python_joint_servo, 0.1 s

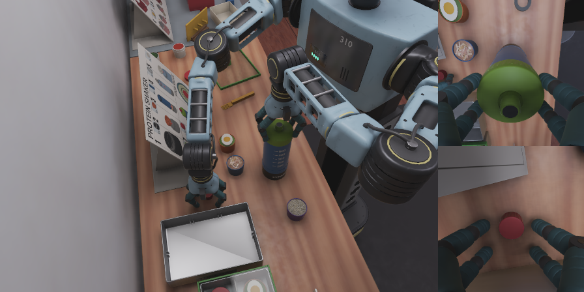R joints 79 3 -103 57 -93 73 88, 543 -12 18, 0 0 -100, -84 54 0, 46, tips 19 -31 131, 19 31 131, -19 31 131, -19 -31 131. L joints 100 26 -91 128 -82 87 -104, 311 14 202, 1 0 -100, -91 42 -1, 61, tips 19 37 131, 19 -40 131, -19 -39 131, -19 39 131. Torso joints 758. Base. Camera 694 421 877, -26 -54 -80, -85 53 -8
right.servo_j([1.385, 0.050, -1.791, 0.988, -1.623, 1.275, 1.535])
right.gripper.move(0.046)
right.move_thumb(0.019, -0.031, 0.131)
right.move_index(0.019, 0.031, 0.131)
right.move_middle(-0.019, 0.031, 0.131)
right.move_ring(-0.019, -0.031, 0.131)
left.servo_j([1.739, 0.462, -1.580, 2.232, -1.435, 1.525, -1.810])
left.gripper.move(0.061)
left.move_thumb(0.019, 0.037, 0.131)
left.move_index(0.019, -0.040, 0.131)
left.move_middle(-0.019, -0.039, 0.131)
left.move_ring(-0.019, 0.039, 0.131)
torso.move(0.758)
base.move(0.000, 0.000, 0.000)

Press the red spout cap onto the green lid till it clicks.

right.servo_j([1.384, 0.045, -1.790, 0.979, -1.621, 1.277, 1.530])
right.move_index(0.019, 0.032, 0.131)
left.servo_j([1.694, 0.468, -1.572, 2.232, -1.464, 1.538, -2.386])
left.gripper.move(0.046)
left.move_thumb(0.019, 0.006, 0.122)
left.move_index(0.019, 0.008, 0.113)
left.move_middle(-0.019, 0.008, 0.113)
left.move_ring(-0.019, -0.008, 0.114)
